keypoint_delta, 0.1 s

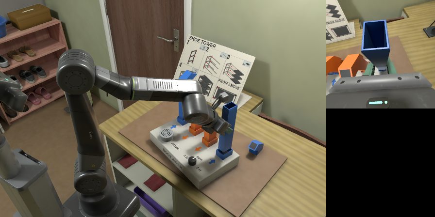R 198 737 793, 56 73 39, 57 0 -82, 30. Base. Camera 956, -3 62 78, 100 5 0

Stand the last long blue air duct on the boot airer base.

R500502500517499476483499525
